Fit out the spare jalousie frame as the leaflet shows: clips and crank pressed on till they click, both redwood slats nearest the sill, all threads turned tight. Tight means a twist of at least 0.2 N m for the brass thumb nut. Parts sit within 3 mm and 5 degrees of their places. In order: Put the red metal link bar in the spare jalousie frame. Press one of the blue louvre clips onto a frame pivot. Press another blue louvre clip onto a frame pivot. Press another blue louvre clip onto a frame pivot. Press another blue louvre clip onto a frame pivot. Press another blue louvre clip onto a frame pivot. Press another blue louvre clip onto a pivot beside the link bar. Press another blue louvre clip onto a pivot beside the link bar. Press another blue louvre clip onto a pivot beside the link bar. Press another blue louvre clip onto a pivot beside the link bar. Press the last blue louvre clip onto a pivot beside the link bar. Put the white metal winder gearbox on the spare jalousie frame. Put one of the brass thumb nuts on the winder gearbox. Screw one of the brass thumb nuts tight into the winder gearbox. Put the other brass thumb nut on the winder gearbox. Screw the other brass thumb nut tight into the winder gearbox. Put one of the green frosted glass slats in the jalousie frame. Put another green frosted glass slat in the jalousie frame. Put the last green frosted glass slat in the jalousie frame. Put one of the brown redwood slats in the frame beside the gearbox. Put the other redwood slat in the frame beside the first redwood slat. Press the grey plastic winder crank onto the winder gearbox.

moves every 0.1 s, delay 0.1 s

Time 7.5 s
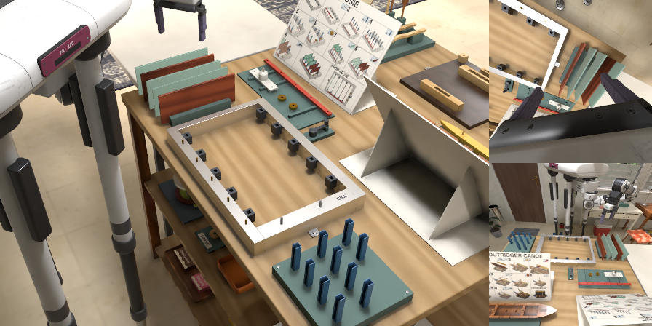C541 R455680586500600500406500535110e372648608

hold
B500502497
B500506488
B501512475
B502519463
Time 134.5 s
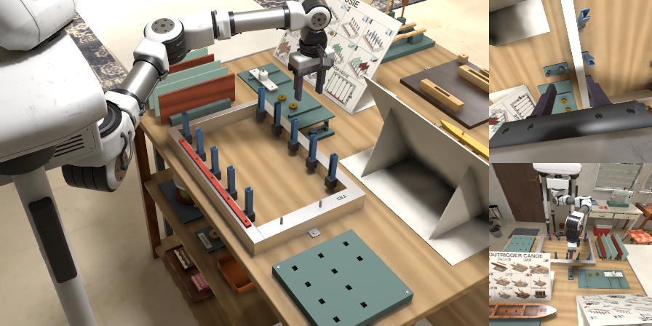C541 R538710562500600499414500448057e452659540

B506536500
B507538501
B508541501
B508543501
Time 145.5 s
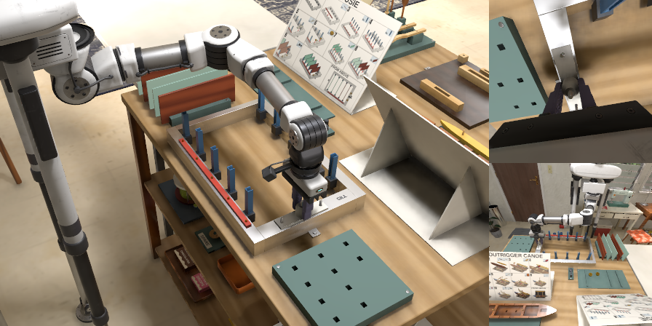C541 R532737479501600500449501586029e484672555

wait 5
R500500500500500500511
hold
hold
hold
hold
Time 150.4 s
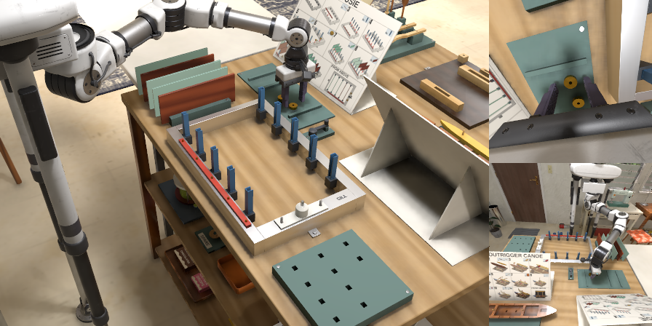C541 R534745602500600500414500449050e445674609

R500508499500500500493
R500503500
hold
R500499500500500500460
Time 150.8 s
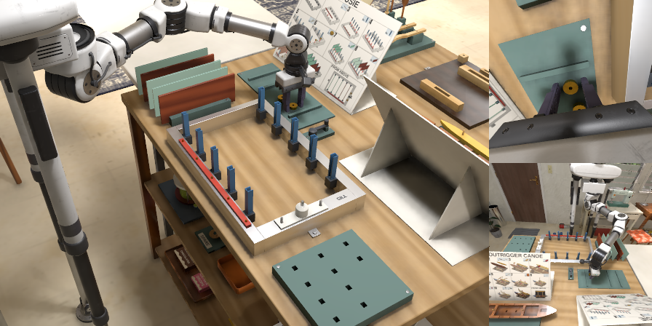C541 R534749602500600500414500449040e446676609

hold
R500500500
hold
hold
hold
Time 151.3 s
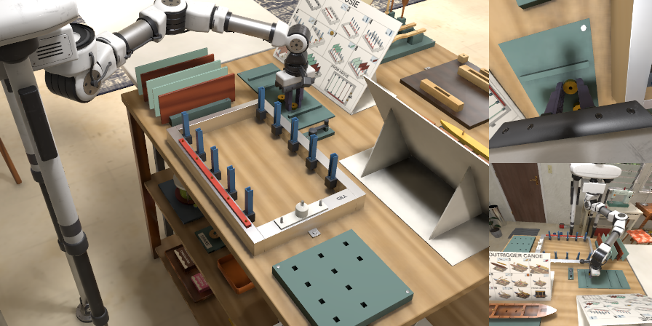C541 R534749602500600500414500449025e445676609

R500486500
R500470499
R501453494501496500500
R501446486501490501500
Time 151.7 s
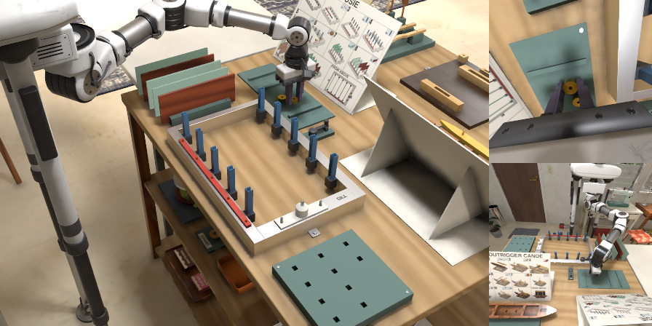C541 R534741602500600500414500448025e445673609

R502450470500480501500
R503461455500470500500
R504476443500462500500
R504487438500458500500
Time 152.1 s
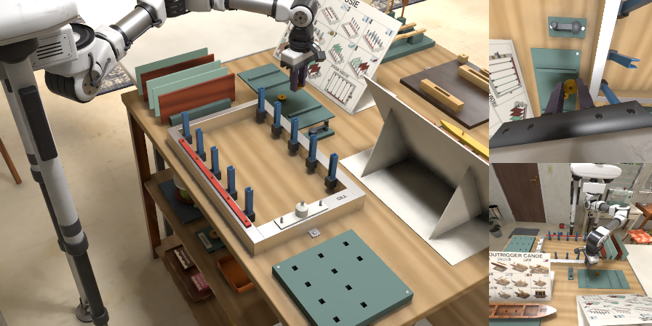C541 R535721587500600501437500423025e447662606

R504494435500457500500
R504495435500457500500
R504495435500456500500
R504495435500456499500
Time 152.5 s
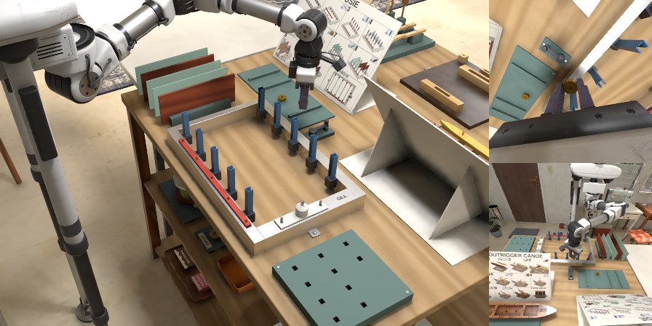C541 R537718560499600500494500400025e455655597

R504495435500456499500
R504495435500456500500
R504495435500456500500
R504495435500456500500e523499463
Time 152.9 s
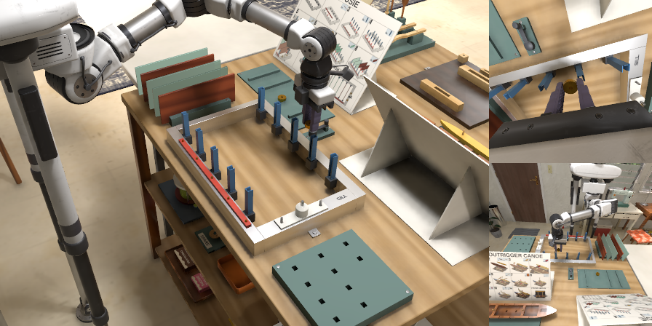C541 R540716532499600500555501417025e465651584

R504495436500456499500e523504462
R504496436500456499500e521500457
R504501436500457500500
R504508439500459500500
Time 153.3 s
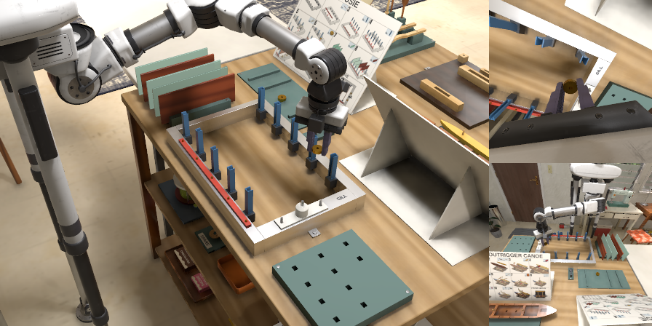C541 R542715505500600500594500466025e475650567

R503523452500468499500
R502535468500478499500
R500535484500488500500
R500527494
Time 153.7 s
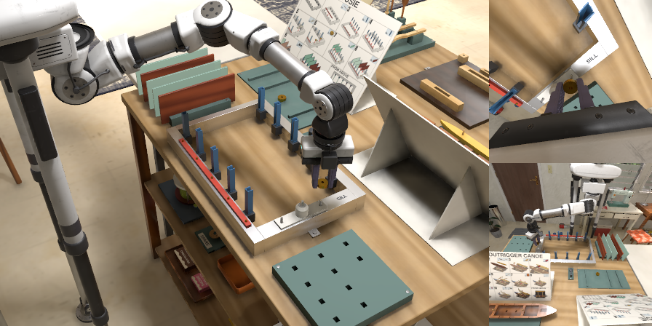C541 R544725487500600500600500507025e481653551

R500516499
R500508501
hold
hold
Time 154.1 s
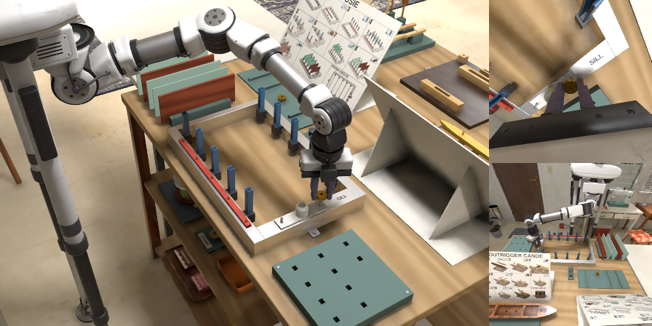C541 R544732486500600500600500509025e483657550

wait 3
R500501500
R500503499499500499500
R501505499
R501505500
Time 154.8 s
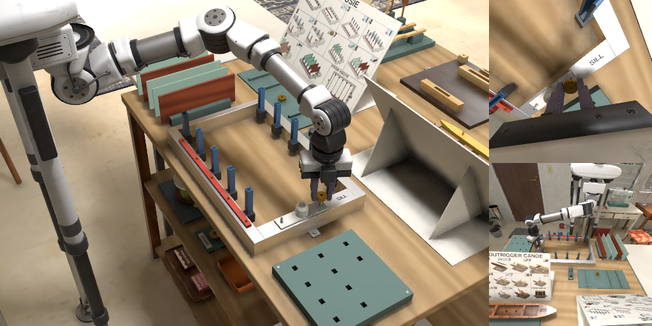C541 R544732486500600499600500509025e482658550

R500505500
R499504500
R500505500
R500505500
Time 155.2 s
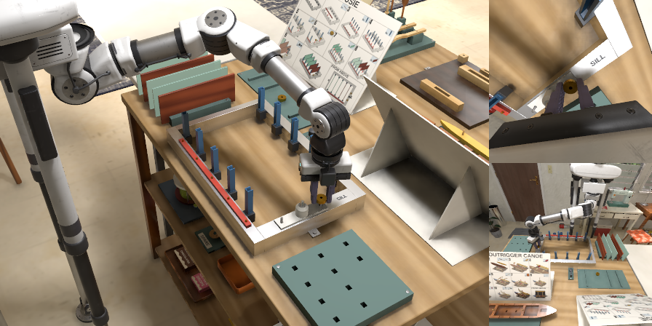C541 R544734486500600499600500509025e483659550

R500505500
R500504500
R500503500
hold
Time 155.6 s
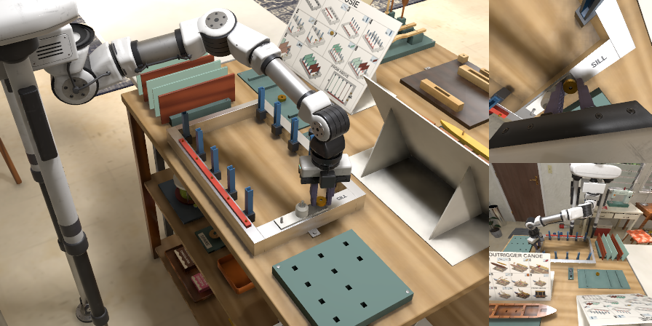C541 R544736486501600499600499509025e483659550

hold
R500502499500521500500
R500502499500543499500
R500502499500553499500
R500502500500553500500
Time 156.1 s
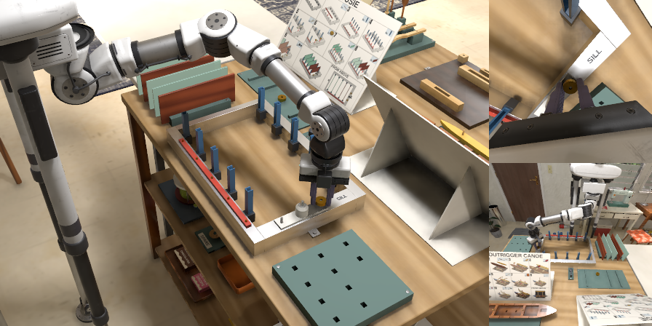C541 R544736486501600499598499479025e483661551

R500502500500553500500
R500502499500554500500
R500502499500554500500
R500502499500554500500
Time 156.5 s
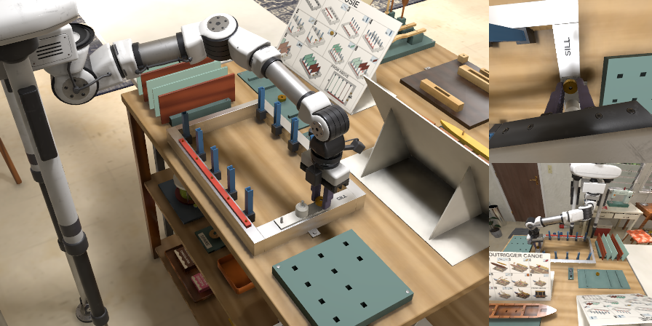C541 R544736486501600499556499417025e483664552

R500502500500554500500
R500502500500554500500
R500502500500554500500
R500502500500554500500
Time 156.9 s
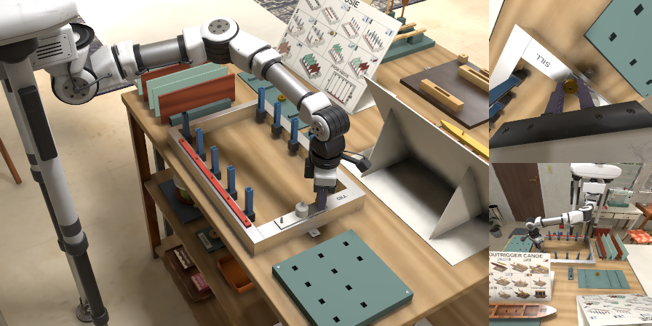C541 R544736486500600499482499402025e484666552

R500502500500553500500
R500502500500553500500
R500502500500554499500
R500502500500554499500
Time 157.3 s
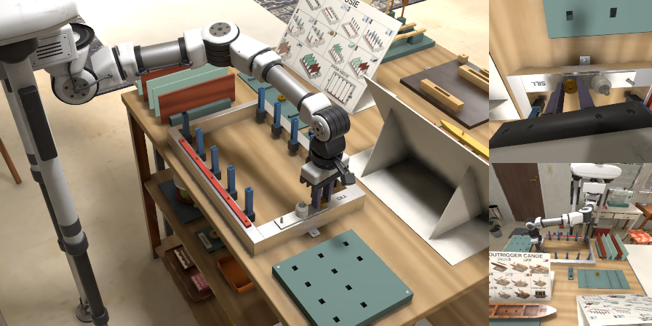C541 R544736486500600499418499442025e484669553

R500502500500554500500
R500502500500554500500
R500502500500554500500
R500502500500554500500
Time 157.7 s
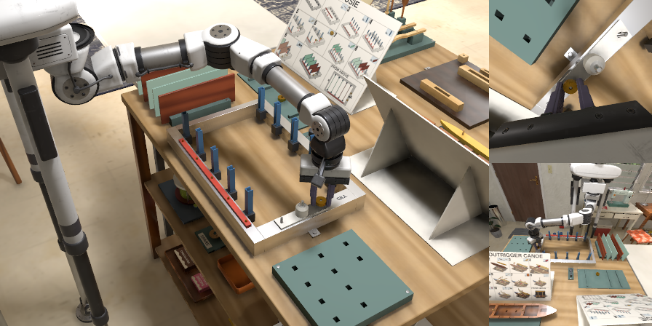C541 R544736486500600499401500516025e484670553

R500502500500554499500
R500502500500553499500
R501502500500553500500
R501502500500554500500
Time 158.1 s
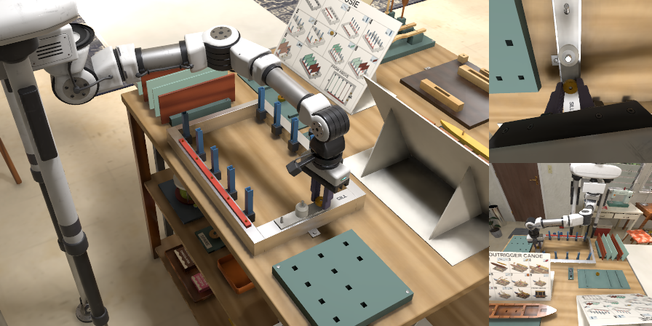C541 R544736486500600499441501581025e484672553

R501502500500554499500
R501502500500554499500
R501502500500554499500
R501502500500550499500
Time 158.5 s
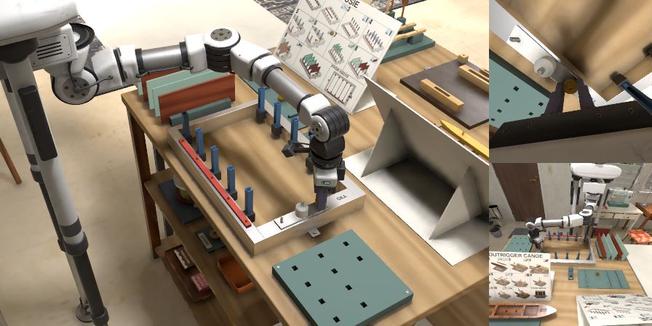C541 R544736486500600499514501599025e484673553

R501502500500532500500
R501502500500513500500
hold
hold
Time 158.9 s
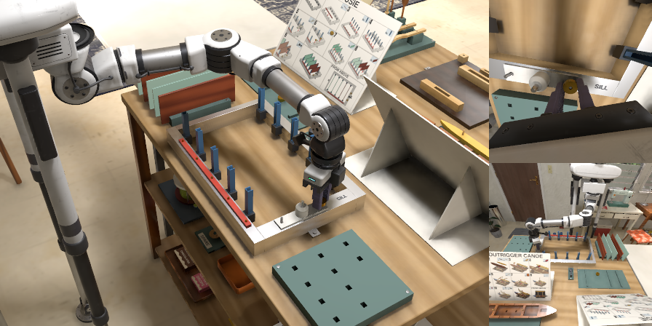C541 R544736486500600499558500581025e484674554

R500500500
hold
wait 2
R501501500500497500510
R501502500500491500509
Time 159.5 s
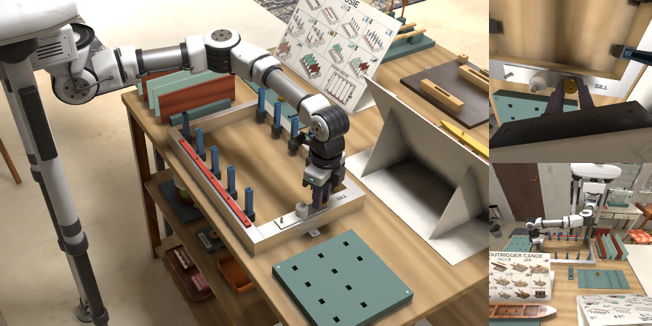C541 R544736486500600499558500581025e484674554

R501502500500473500500
R501502500500454500500
R500501499500444500500
R499499499500443500500
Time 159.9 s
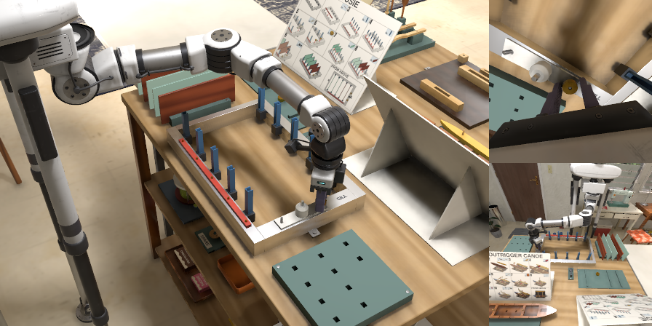C541 R544737486500600499514500599034e484673553

R500500500500443500500
R500501500500443500500
R500500500500443500500
R500499500499443500500
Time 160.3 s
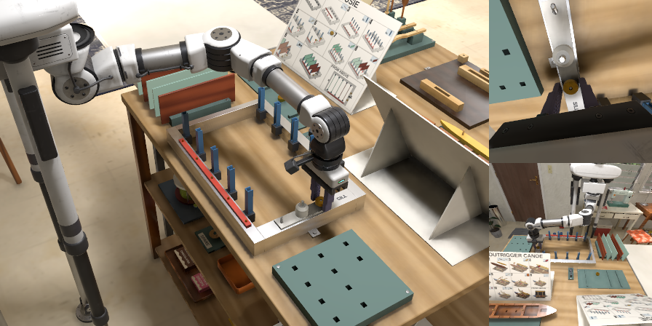C541 R544737486500600500436500577034e484672553

R500500500499443500500
R500501501500443501500
R500500500500443501500
R500500500500443500500
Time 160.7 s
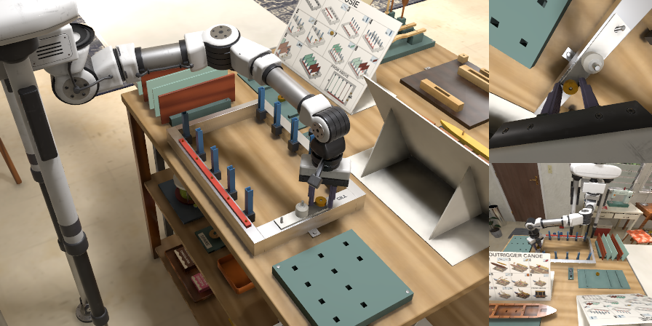C541 R544737486500600499400500505034e484671553

R500500500500443500500
R500500500500443500500
R500500500500443500500
R500500500500443500500
